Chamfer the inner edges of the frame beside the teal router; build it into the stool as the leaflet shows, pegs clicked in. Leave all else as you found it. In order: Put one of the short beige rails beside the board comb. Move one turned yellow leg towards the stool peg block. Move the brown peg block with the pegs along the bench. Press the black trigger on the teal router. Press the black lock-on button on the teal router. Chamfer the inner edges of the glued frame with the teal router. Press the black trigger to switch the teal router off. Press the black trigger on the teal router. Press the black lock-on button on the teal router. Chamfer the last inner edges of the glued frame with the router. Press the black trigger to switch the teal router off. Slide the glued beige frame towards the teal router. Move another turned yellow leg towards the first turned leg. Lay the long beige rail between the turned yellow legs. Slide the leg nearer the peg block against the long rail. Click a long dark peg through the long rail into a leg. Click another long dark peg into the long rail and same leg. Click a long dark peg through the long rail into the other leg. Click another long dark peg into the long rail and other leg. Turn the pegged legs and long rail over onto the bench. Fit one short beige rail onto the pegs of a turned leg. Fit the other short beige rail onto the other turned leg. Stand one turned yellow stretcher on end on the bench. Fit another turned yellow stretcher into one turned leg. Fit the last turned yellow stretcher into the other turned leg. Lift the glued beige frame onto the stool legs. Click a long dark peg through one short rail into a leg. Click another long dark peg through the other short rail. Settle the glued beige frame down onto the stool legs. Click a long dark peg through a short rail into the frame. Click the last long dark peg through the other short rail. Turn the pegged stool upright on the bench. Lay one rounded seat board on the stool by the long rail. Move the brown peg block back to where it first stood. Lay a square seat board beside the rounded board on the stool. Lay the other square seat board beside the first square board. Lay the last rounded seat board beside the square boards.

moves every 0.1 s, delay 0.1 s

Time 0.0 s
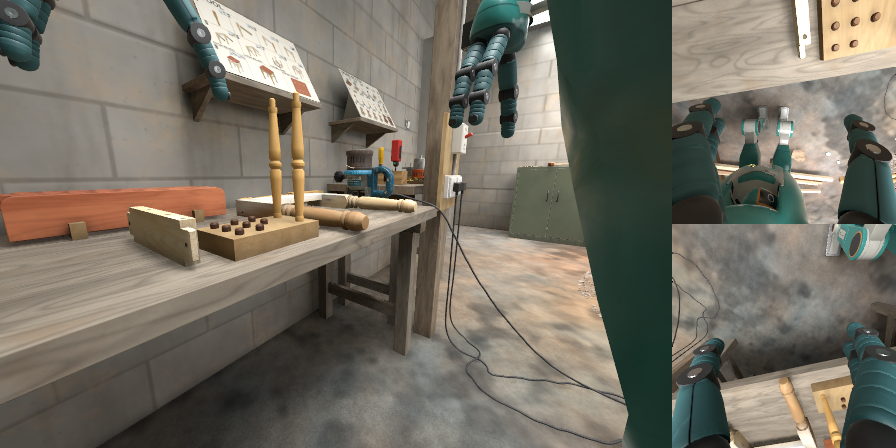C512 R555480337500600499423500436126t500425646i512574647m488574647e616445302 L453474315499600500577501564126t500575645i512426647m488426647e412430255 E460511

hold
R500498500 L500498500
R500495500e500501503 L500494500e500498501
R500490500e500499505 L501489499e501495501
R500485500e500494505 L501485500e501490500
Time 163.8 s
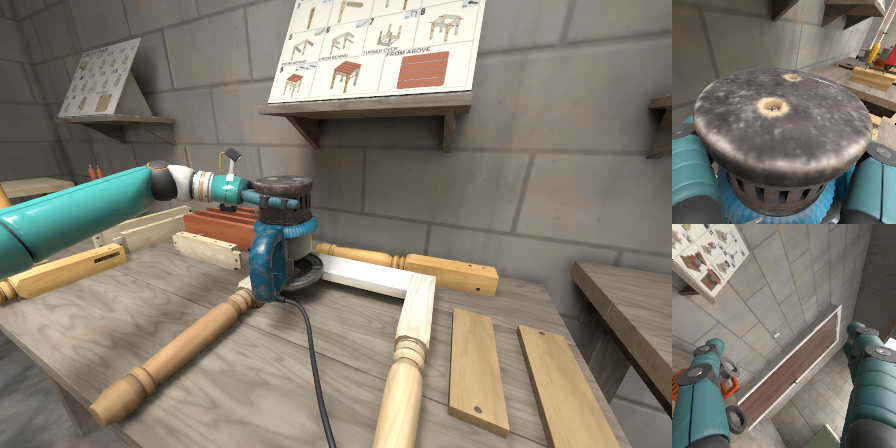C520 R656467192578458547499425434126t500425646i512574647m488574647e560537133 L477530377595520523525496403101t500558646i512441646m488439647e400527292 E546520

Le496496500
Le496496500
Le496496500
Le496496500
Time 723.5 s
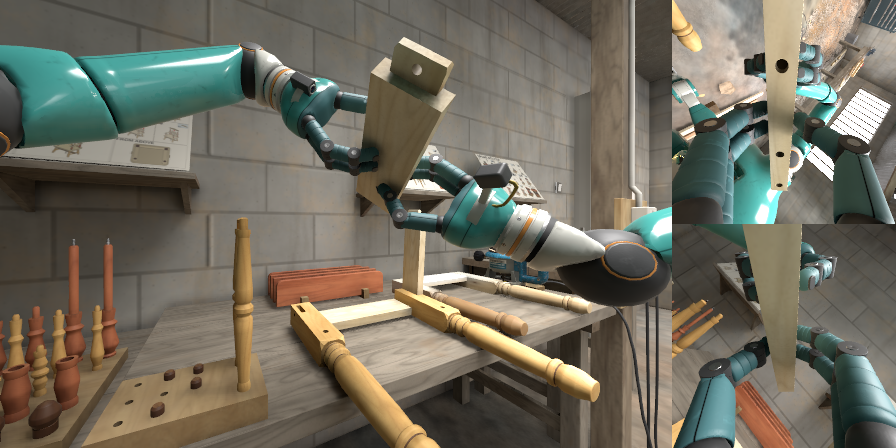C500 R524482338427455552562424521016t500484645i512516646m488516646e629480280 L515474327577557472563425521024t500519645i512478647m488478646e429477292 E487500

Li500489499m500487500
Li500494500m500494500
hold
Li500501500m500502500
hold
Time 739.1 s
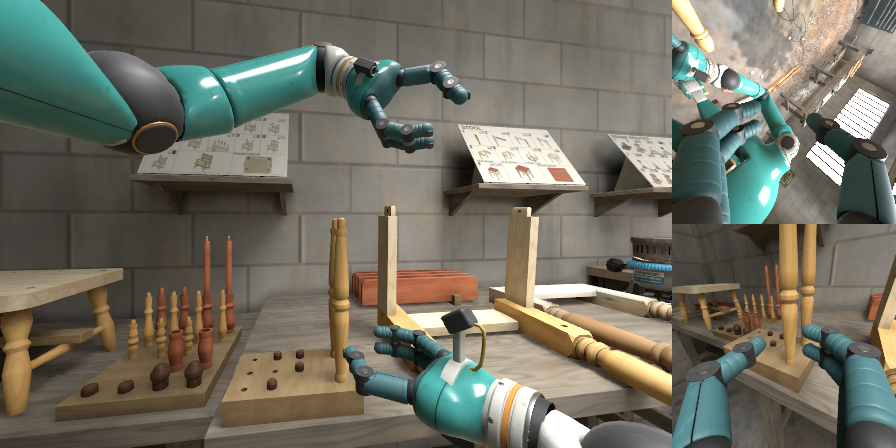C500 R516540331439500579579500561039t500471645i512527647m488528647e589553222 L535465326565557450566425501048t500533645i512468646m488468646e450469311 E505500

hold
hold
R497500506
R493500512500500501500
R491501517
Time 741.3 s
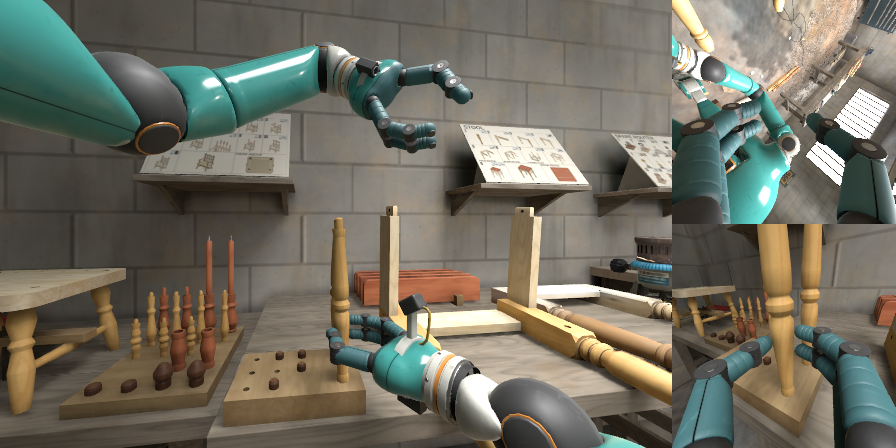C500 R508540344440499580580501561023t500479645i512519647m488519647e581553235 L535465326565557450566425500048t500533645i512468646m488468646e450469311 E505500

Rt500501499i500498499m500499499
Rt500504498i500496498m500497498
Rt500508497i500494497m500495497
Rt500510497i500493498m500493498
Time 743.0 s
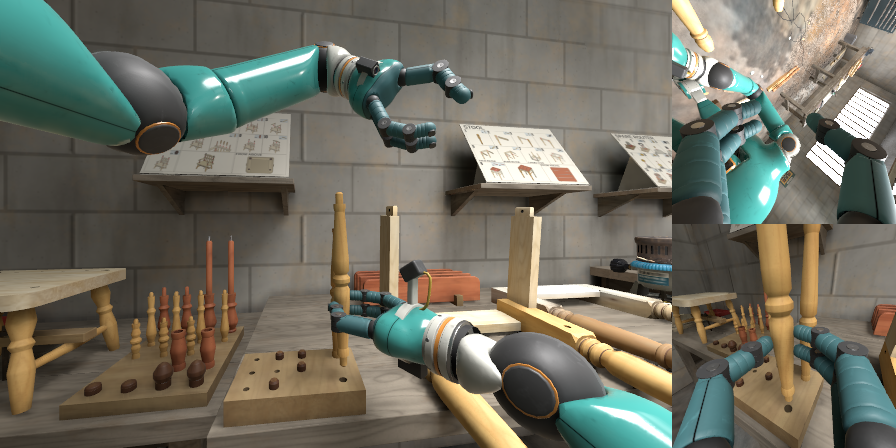C500 R508529344439499579579501561020t500480645i512517647m488517647e578553237 L535465326565557450566425500048t500533645i512468646m488468646e450469311 E505500

R500493500e498500502
Re499500501
hold
hold
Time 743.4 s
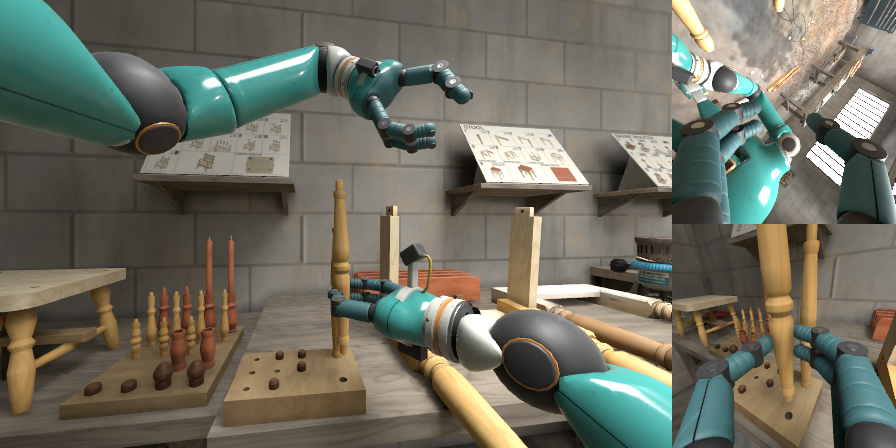C500 R508525344439499579579501561020t500480645i512517647m488517647e577553237 L535465326565557450566425501048t500533645i512468646m488468646e450469311 E505500

R512500506501500497500
R526499512502499494500
R536496518503498493500
R542493521503497492500e560465524
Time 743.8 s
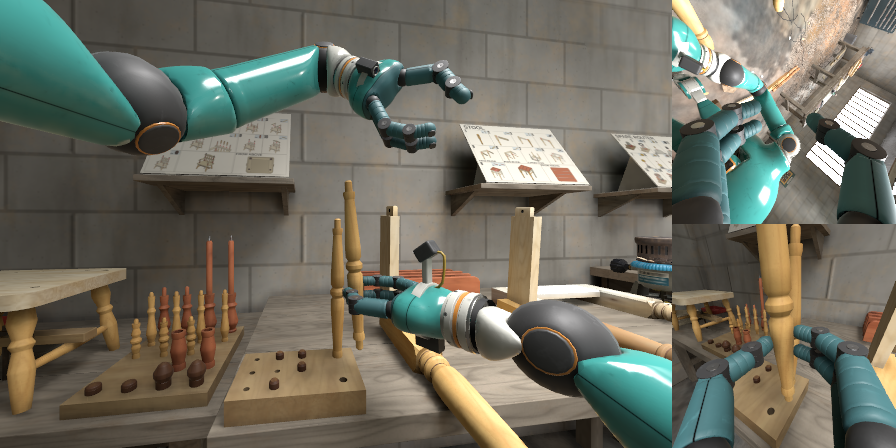C500 R515525348438501579579496562020t500480645i512517647m488517647e584551240 L535465326565557450566425500048t500533645i512468646m488468646e450469311 E505500

R545490523503497494500e562456524
R544489524503498498500e555451520
R538494523502500502500e546450518
R533498522501501505500
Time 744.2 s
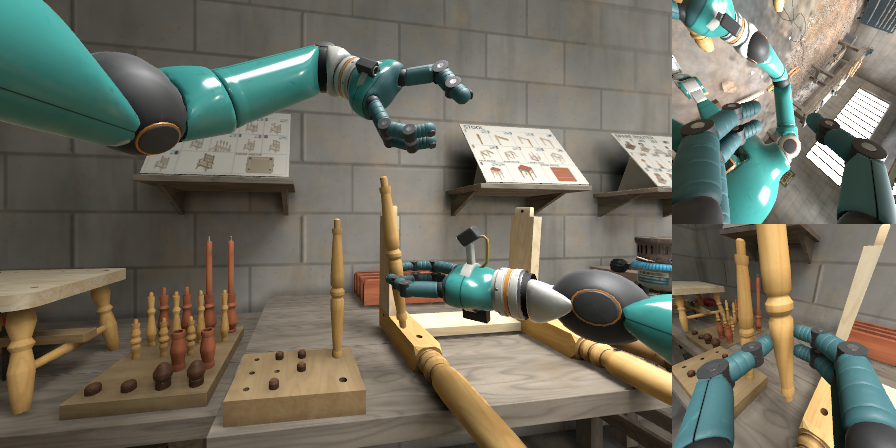C500 R534520358436501577576488563020t500480645i512517647m488517647e609533250 L535465326565557450566425500048t500533645i512468646m488468646e450470311 E505500

R528504520499502507500
R523509518498503508500
R513509511498502507500
hold
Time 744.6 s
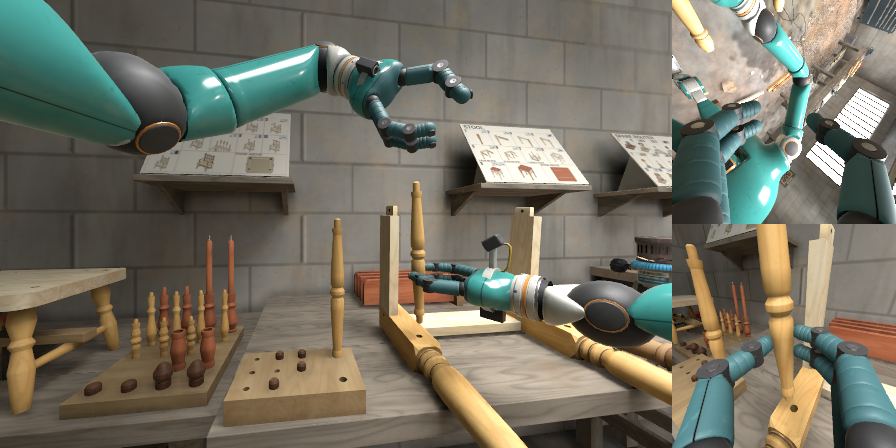C500 R546521366439495579579496561020t500480645i512517647m488517647e622511259 L535465326565557450566425500048t500533645i512468646m488468646e450469311 E505500

R500501501
hold
hold
E490500
E466500
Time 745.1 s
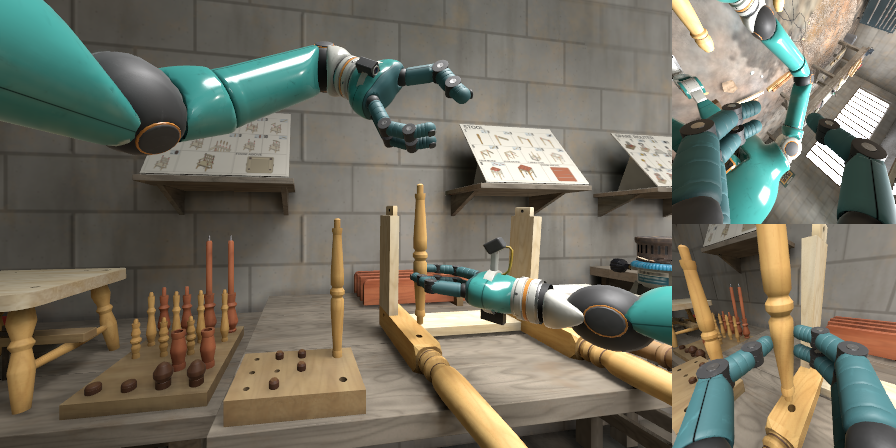C500 R546522367439494579579498561020t500480645i512517647m488517647e622510260 L535465326565557450566425501048t500533645i512468646m488468646e450469311 E505500

R500500499 E440500
E427500
E438500
hold
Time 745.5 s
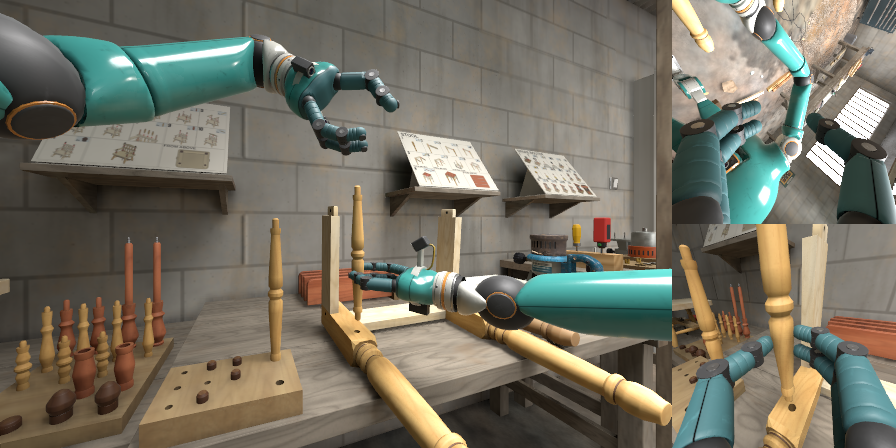C500 R511522373422494562562498578020t500480645i512517647m488517647e610510288 L510465331575557467564425516048t500533645i512468646m488468646e431469296 E491500

hold
hold
hold
hold
hold
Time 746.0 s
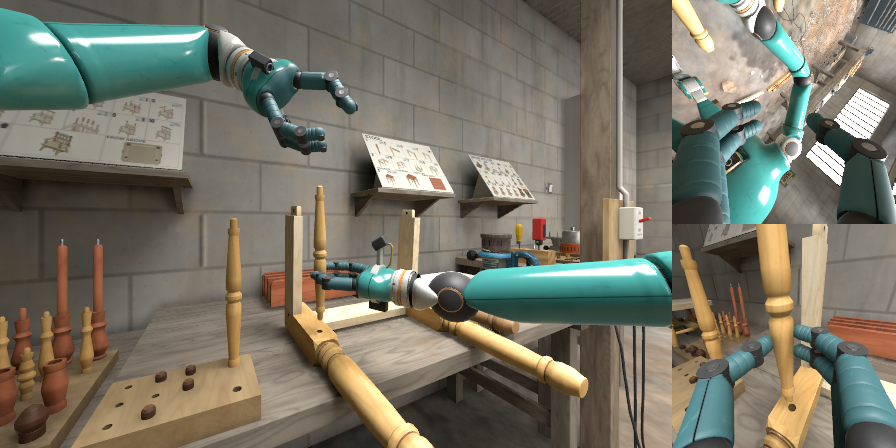C500 R497522373417494555555498583020t500480645i512517647m488517647e604510297 L500465332578557474562425522048t500533645i512468646m488468646e425469290 E486500

hold
R500503501
R501507501499500501500
R501509502
R501511502499500501500
R501510502
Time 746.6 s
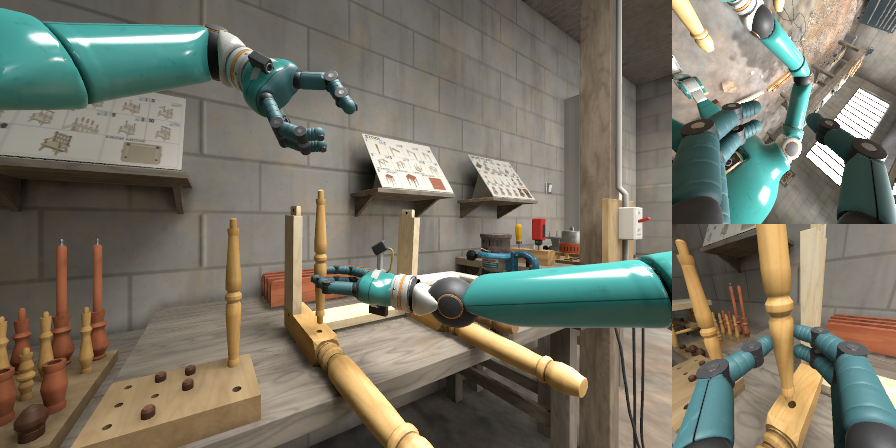C500 R498524374417494555555499584020t500480645i512517647m488517647e604509298 L500465332578557474562425522048t500533645i512468646m488468646e425469290 E486500

R501507502499500501500
R500503501
hold
hold
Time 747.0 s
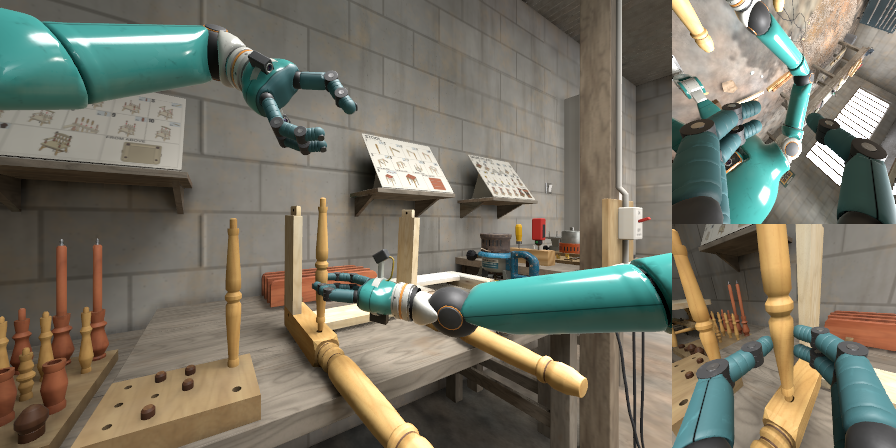C500 R498528375417493555555501584020t500480645i512517647m488517647e603509299 L500465332578557474562425522048t500533645i512468646m488468646e425469290 E486500

R500500500
hold
R500501501
R500503502500500499500
R499505501
R499506501
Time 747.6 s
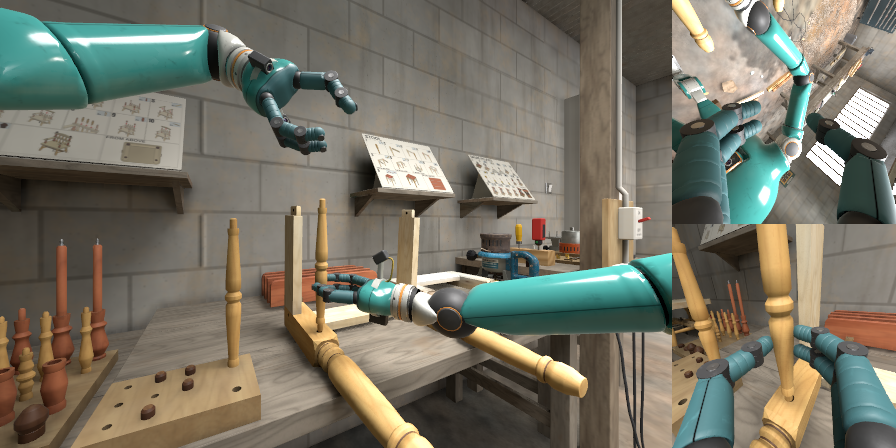C500 R498528375417494555555501584020t500480645i512517647m488517647e602509299 L500465332578557474562425522048t500533645i512468646m488468646e425469290 E486500

R500506501
R501507500
hold
Rt500508497i500492497
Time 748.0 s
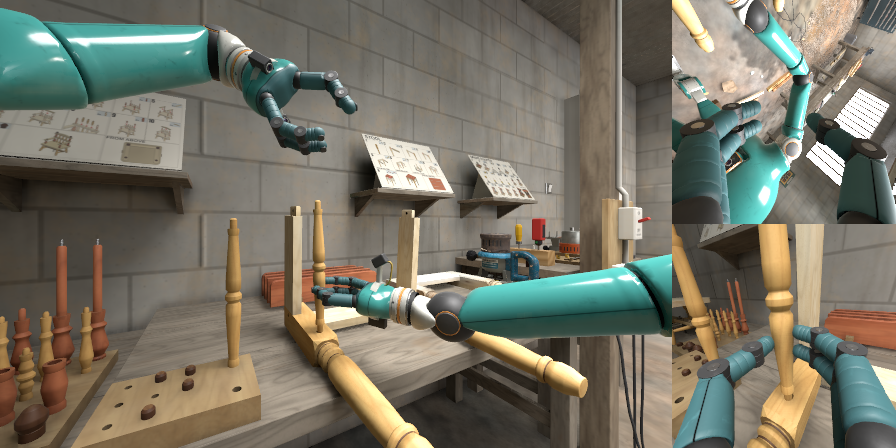C500 R497530375417493555555500584018t500481645i512517647m488516647e602510299 L500465332578557474562425522048t500533645i512468646m488468646e425469290 E486500

hold
hold
R500507500
R500510500
R500510500
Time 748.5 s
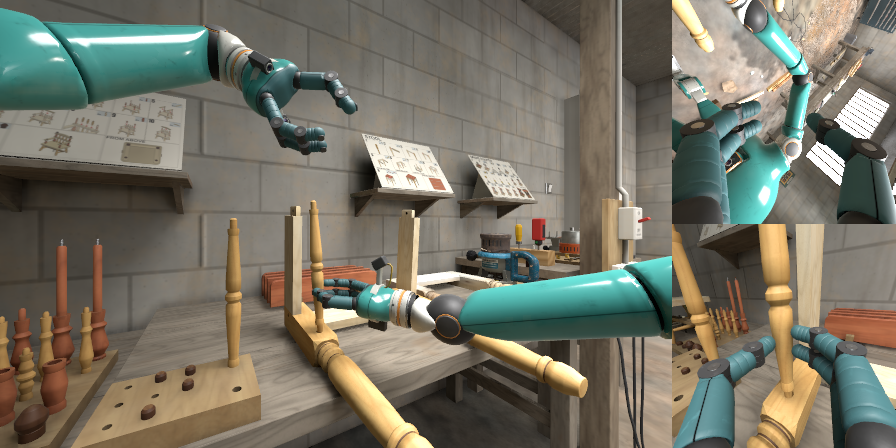C500 R497532375417494555555500584011t500485644i512512645m488514646e601510299 L500465332578557474562425522048t500533645i512468646m488468646e425469290 E486500

R500507501t500503500i500497500m500496499
Rt500497503i500502503m500500502
R500501500t500499503i500500503m500499502
Rt500500502i500498501m500498501
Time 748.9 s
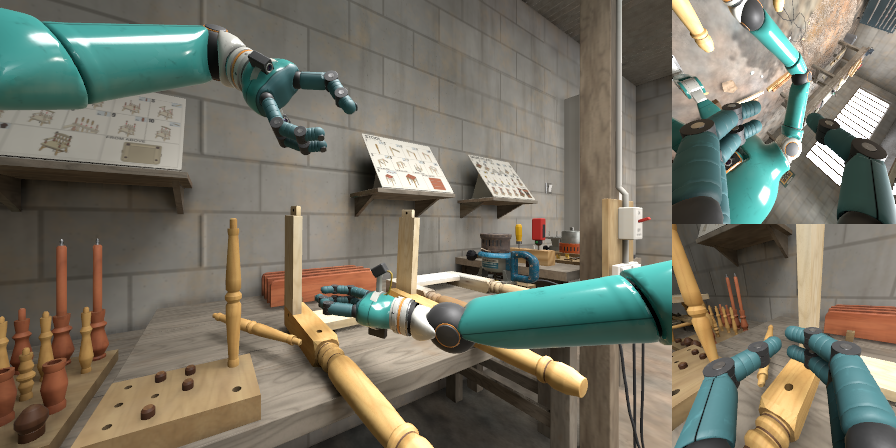C500 R497534375417494555555500584006t500488644i512510646m488511646e600511299 L500465332578557474562425522048t500533645i512468646m488468646e425469290 E486500

Rt500503501i500495500m500496500
Rt500504500i500494500m500495500
Rt500505500i500496500m500495500
Rt500505500
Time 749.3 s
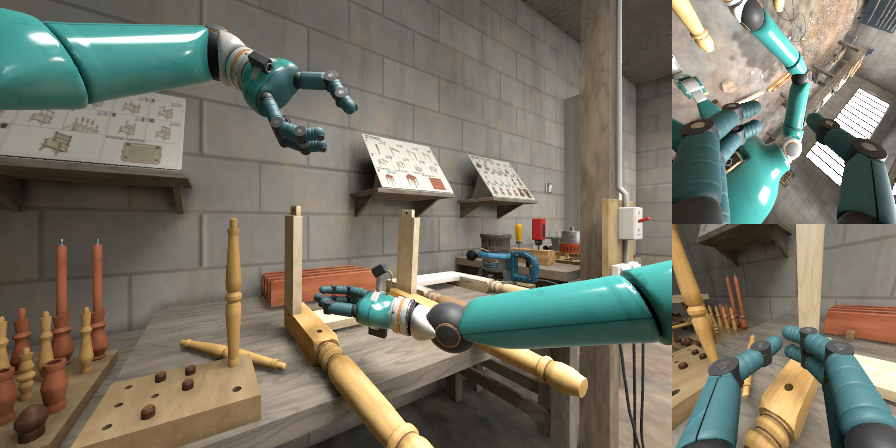C500 R497534375417494555555500584000t500490645i512506647m488507647e600511299 L500465332578557474562425522048t500533645i512468646m488468646e425469290 E486500

Rt500503499i500497499m500498499
Rt500506497i500495498m500495498
Rt500508496i500493497m500493497
Rt500505498i500496498m500496499
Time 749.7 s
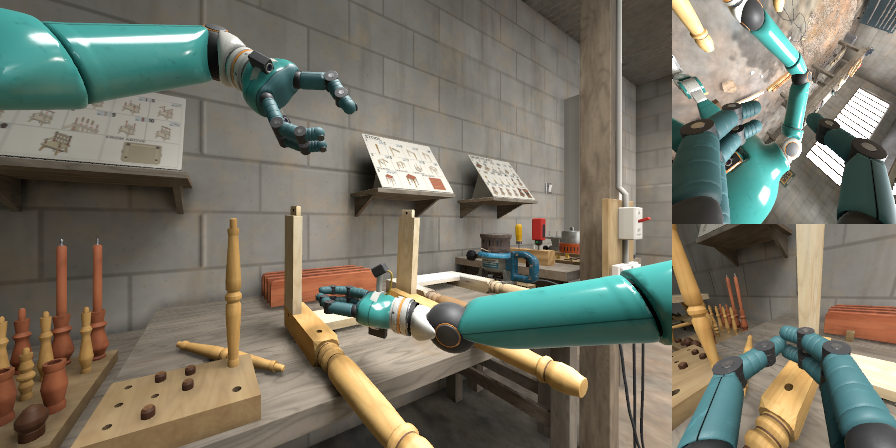C500 R498534375417494555555500584000t500494645i512503646m488504646e600511299 L500465332578557474562425522048t500533645i512468646m488468646e425469290 E486500

R499499500t500501500i500499500m500499500
R491492496502499497500t500496500i500504500m500505500
R481484492503499495500t500486501i500515501m500515501
R479480490503499495500t500479500i500523500m500517500
R482480488503499496500t500481500i500521500m500520500
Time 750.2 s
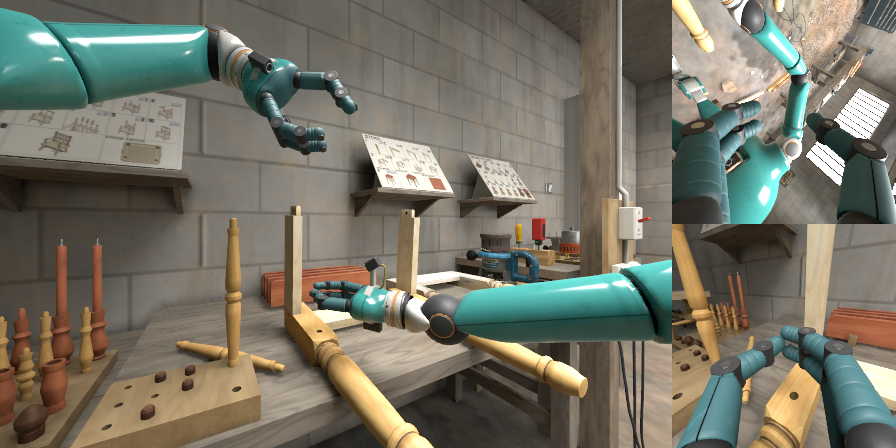C500 R493531374416496554554496584000t500490645i512507646m488508646e600513299 L500465332578557474562425522048t500533645i512468646m488468646e425469290 E486500

R484479488502499497500t500488500m500514500
R486478487502499498500
R490476482499500502500
R493476476495500507500
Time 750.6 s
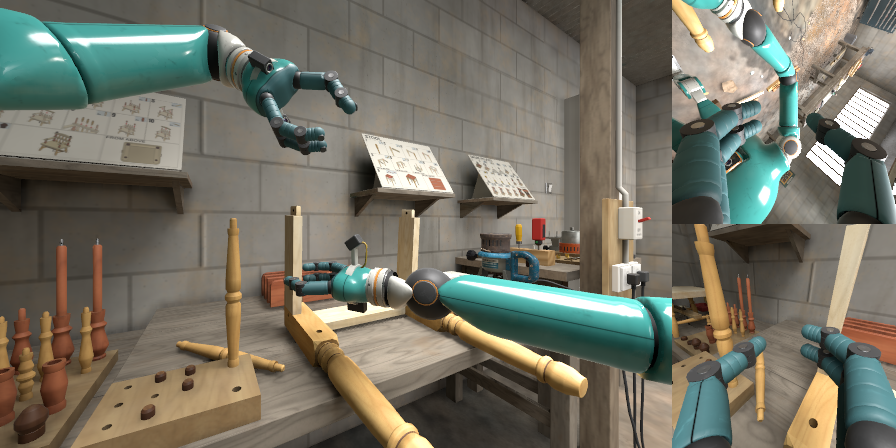C500 R486522368415499553553491585038t500472645i512527646m488526646e594526292 L500465332578557474562425522048t500533645i512468646m488468646e425469290 E486500

R495480472492500514500
R495486471489500519500
R494492474489499520500
R490499478492499516500
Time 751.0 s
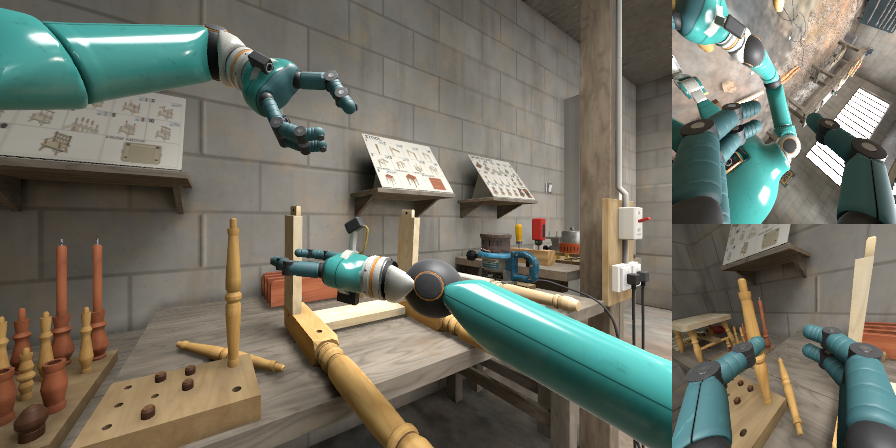C500 R484513357416489553552511585040t500471645i512528646m488528646e586542278 L500465332578557474562425522048t500533645i512468646m488468646e425469290 E486500

R481516483500500502500
R475533487507501489500
R479544490508501484500
R487548492506502485500
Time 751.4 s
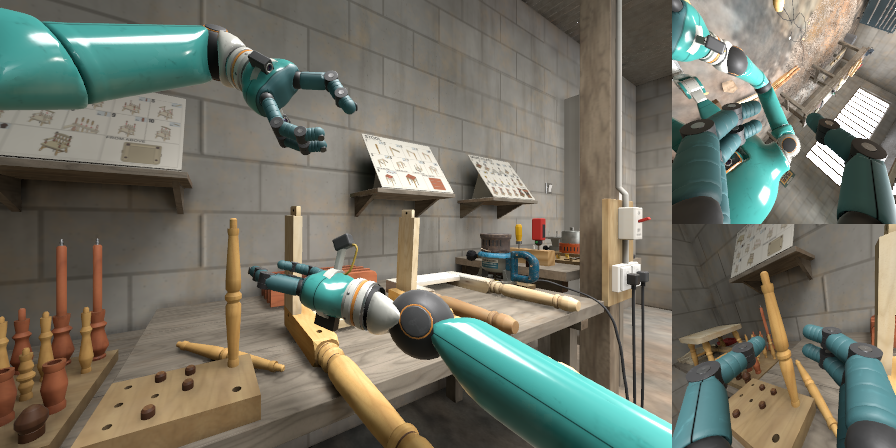C500 R477520349417486554552515584040t500471645i512528646m488528646e579548270 L500465332578557474562425522048t500533645i512468646m488468646e425469290 E486500

R494542495503502488500
R498530497501501492500
R500517498500500495500
hold
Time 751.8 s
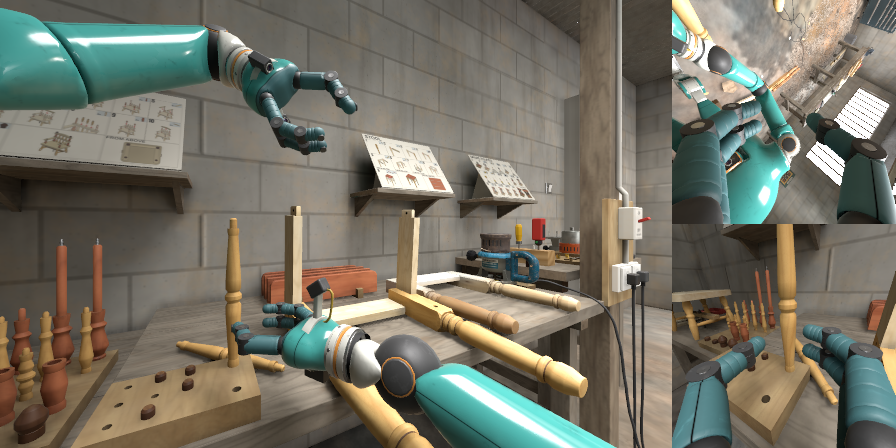C500 R473538347417499555555501583040t500471645i512528646m488528646e577551266 L500465332578557474562425522048t500533645i512468646m488468646e425469290 E486500

hold
hold
E508500
R500500500 E531500
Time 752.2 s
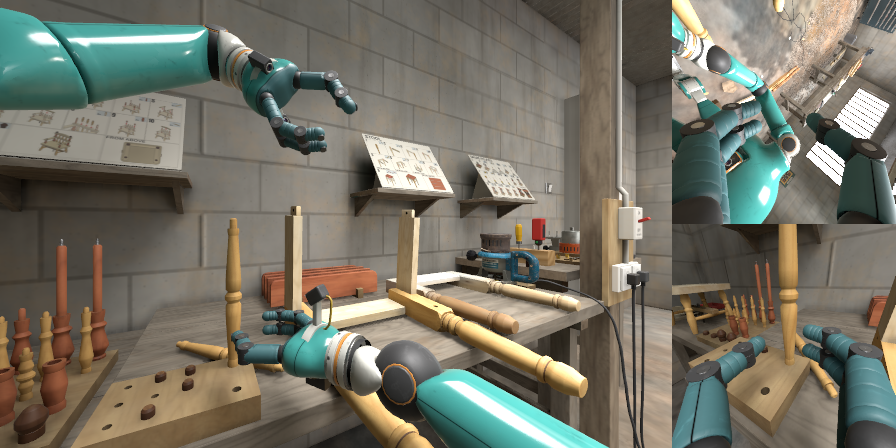C500 R473540346417500555555500583040t500471645i512528646m488528646e577551266 L500465332578557474562425522048t500533645i512468646m488468646e425469290 E486500

E559500
E578500
E575500
E551500
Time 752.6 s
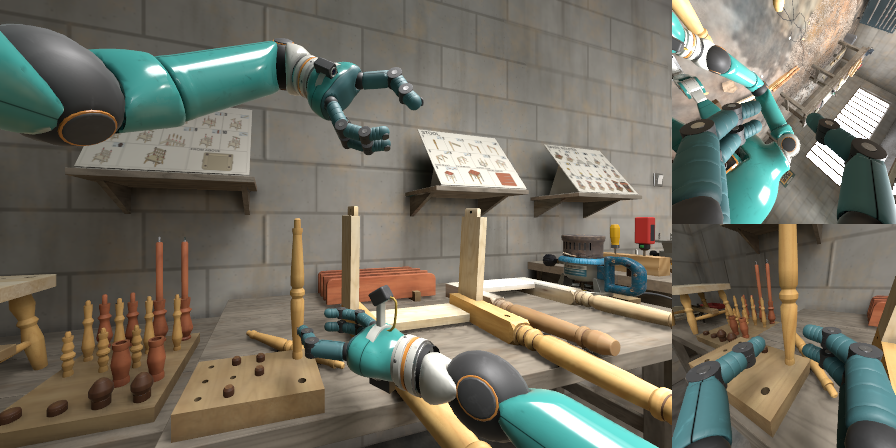C500 R503540350433500574574500567040t500471645i512528646m488528646e585551246 L526465329569557456566425506048t500533645i512468646m488468646e443469307 E500500

hold
hold
hold
hold
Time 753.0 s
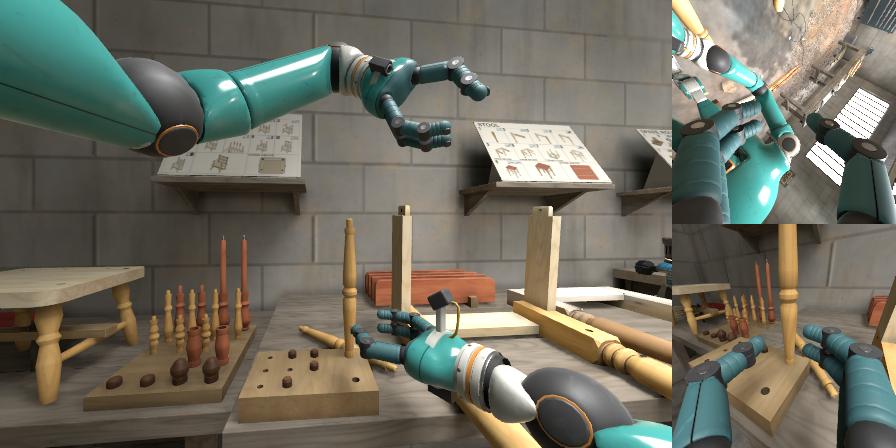C500 R519540348443500582582500557040t500471645i512528646m488528646e587551235 L539465325563557447566425498048t500533645i512468646m488468646e454469314 E507500

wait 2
R497500506500500501500
R494500513
R492500517500500501500
R491500518500500502500
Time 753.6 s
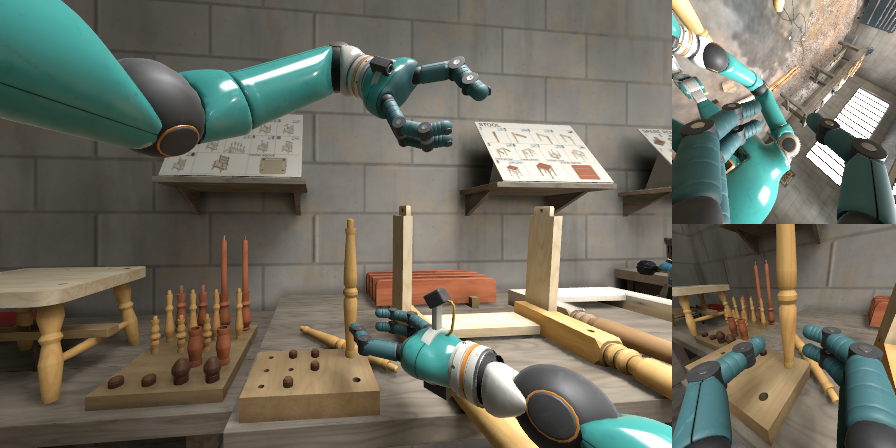C500 R518540351443500582582501557040t500471645i512528646m488528646e586550238 L539465325563557447566425498048t500533645i512468646m488468646e454469314 E507500

R491500516
R493500513
R494500510
R493500509
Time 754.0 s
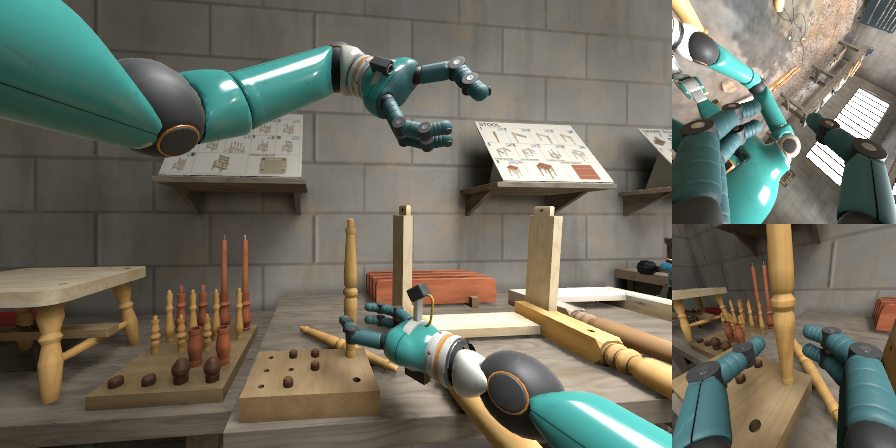C500 R515540358443499582582502557040t500471645i512528646m488528646e583548245 L539465325563557447566425498048t500533645i512468646m488468646e454469314 E507500

R494501507
R496500506
hold
hold
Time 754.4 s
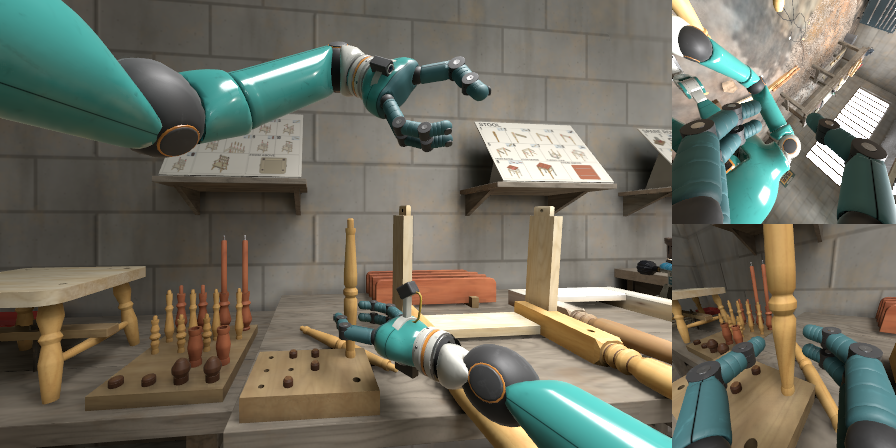C500 R512540362443499582582502557040t500471645i512528646m488528646e581547248 L539465325563557447566425498048t500533645i512468646m488468646e454469314 E507500

hold
Rt500505500i500495500m500495500
hold
Rt500505500
Rt500505500i500496500m500495500
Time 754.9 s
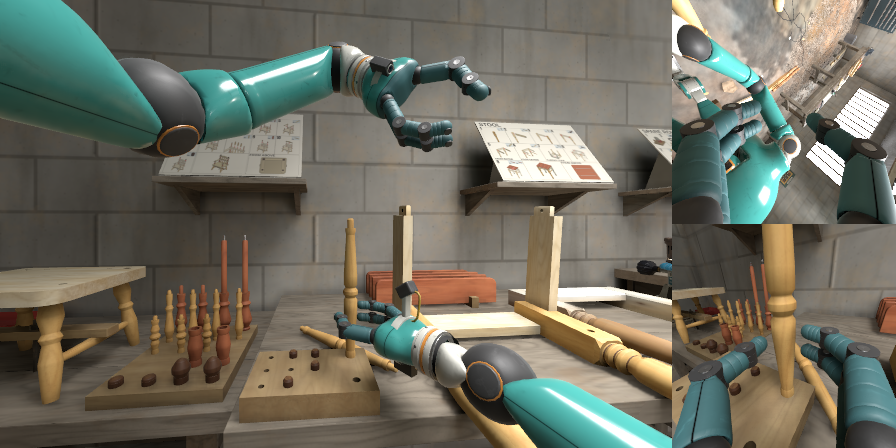C500 R512540362443499582582502557033t500474645i512525646m488525646e581547249 L539465325563557447566425498048t500533645i512468646m488468646e454469314 E507500

Rt500505500i500496500m500495500
Rt500505500i500496500
Rt500505500i500496500m500495500
Rt500499500i500495500m500495500
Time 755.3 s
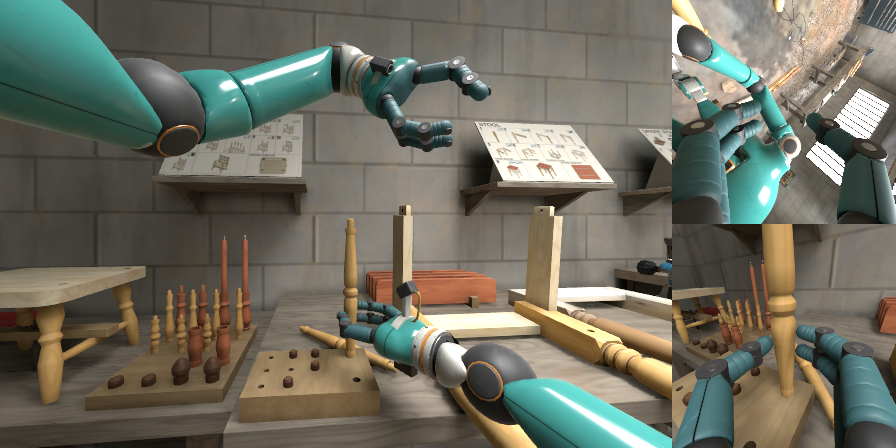C500 R512540362443499582582502557023t500480645i512521646m488520646e581547249 L539465325563557447566425498048t500533645i512468646m488468646e454469314 E507500

Rt500502499i500498499m500498499
Rt500506498i500497499m500497499
Rt500511496i500496498m500496498
Rm500495498
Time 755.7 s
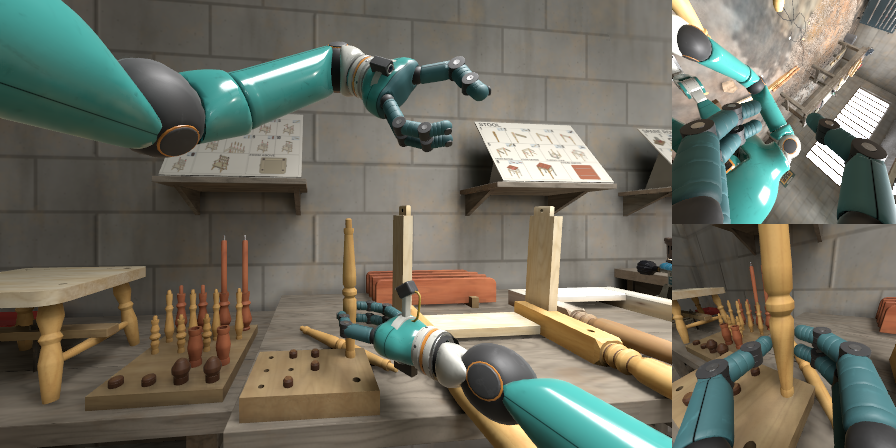C500 R512540362443499582582502557022t500480646i512519646m488518647e581547249 L539465325563557447566425498048t500533645i512468646m488468646e454469314 E507500

Ri500494498m500494498
Rm500493498
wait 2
R500497500
R500494500
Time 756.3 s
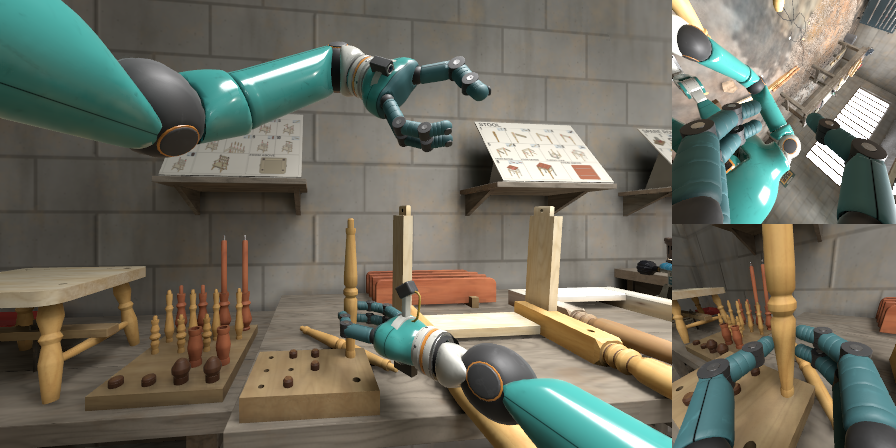C500 R512540362443499582582502557020t500482645i512519646m488518646e581547249 L539465325563557447566425498048t500533645i512468646m488468646e454469314 E507500

R500491500
R500490500
R500488500
R500486500
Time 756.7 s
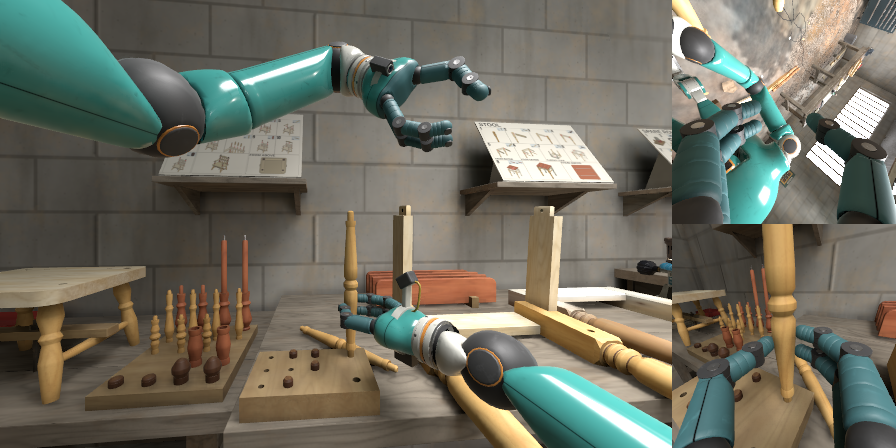C500 R512536362443499582582502557020t500482645i512519646m488518646e579548248 L539465325563557447566425498048t500533645i512468646m488468646e454469314 E507500

R500483500
R500480500
R500481500
R501486500500501500500
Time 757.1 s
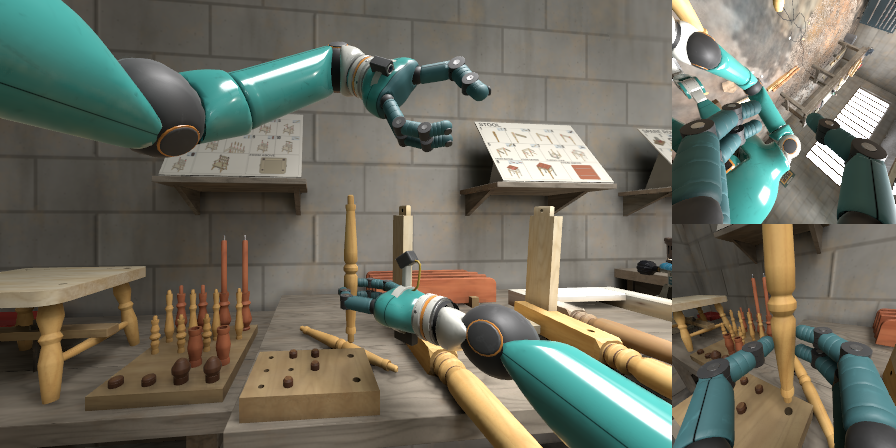C500 R512528362443499582582502557020t500482645i512519646m488518646e577548249 L539465325563557447566425498048t500533645i512468646m488468646e454469314 E507500

R501493501
hold
hold
hold
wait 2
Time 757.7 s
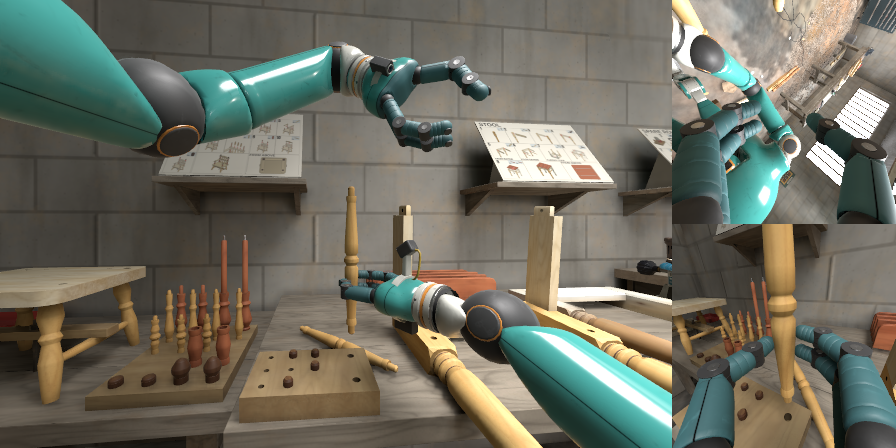C500 R512525362443499582582502557020t500482645i512519646m488518646e575549249 L539465325563557447566425498048t500533645i512468646m488468646e454469314 E507500

R511497503501500500500
R524494507503501500500
R536491510504503500500
R544490511504503499500
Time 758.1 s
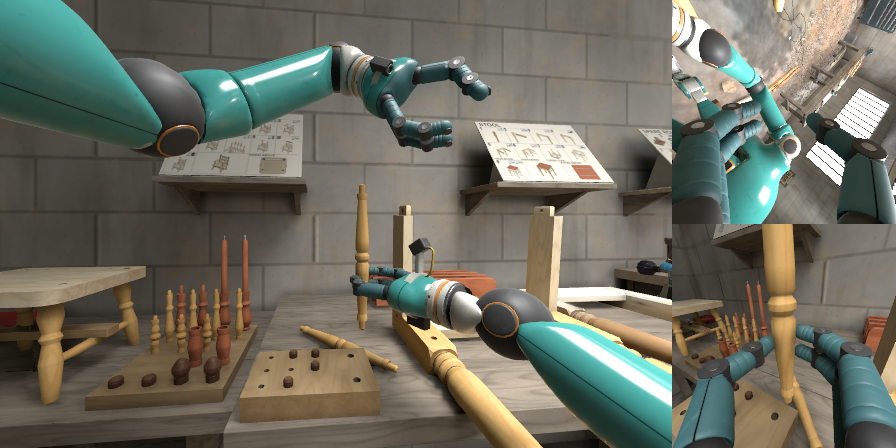C500 R520523364444496583583501556020t500482645i512519646m488518646e580547250 L539465325563557447566425498048t500533645i512468646m488468646e454469314 E507500

R547491509504503499500
R548493507503502500500
R542498503501500500500
R537502500501498500500
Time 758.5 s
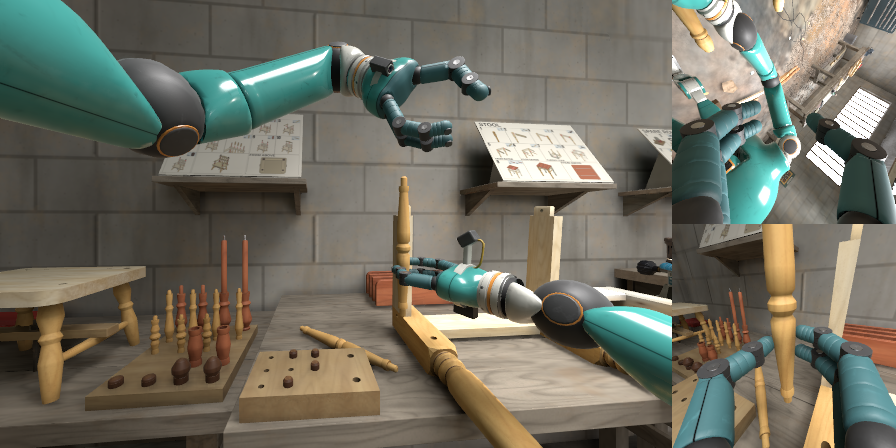C500 R540519367448492585585497552020t500482645i512519646m488518646e598539251 L539465325563557447566425498048t500533645i512468646m488468646e454469314 E507500

R530506497499497500500e559434510
R526509495497497500500
R514508493
R507504497499498500500
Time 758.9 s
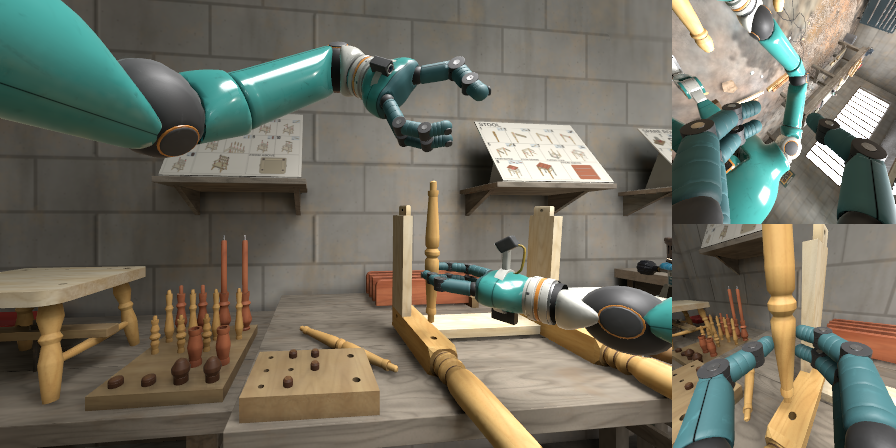C500 R552521366444493582583498556020t500482645i512519646m488518646e621515254 L539465325563557447566425498048t500533645i512468646m488468646e454469314 E507500

R500501499
hold
hold
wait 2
R499500500
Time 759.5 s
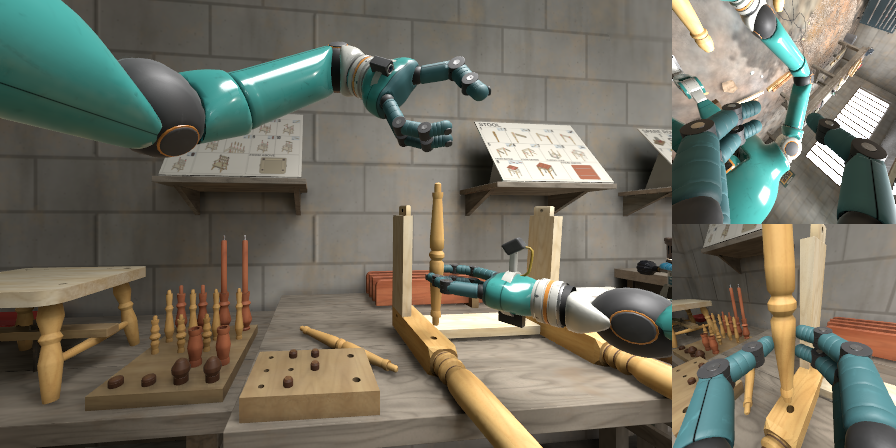C500 R552522365443494582582498557020t500482645i512519646m488518646e623510255 L539465325563557447566425498048t500533645i512468646m488468646e454469314 E507500

hold
hold
hold
E491500
E468500
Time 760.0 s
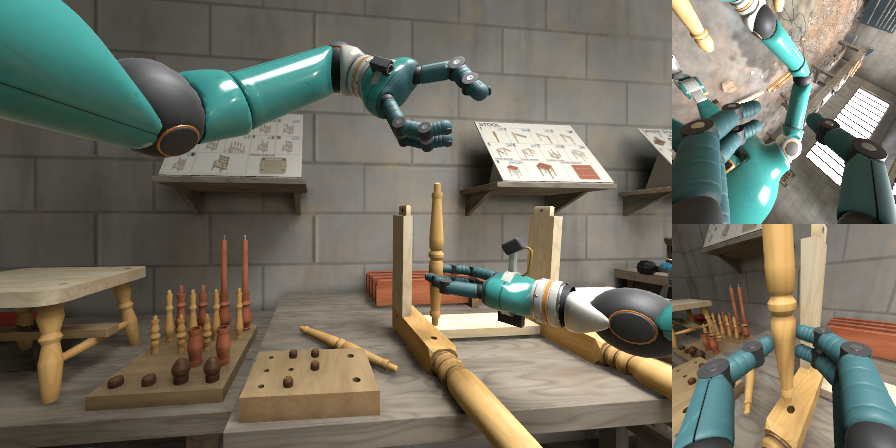C500 R552522365442494582582498558020t500482645i512519646m488518646e623510255 L539465325563557447566425498048t500533645i512468646m488468646e454469313 E507500

E440500
E422500
E425500
E448500
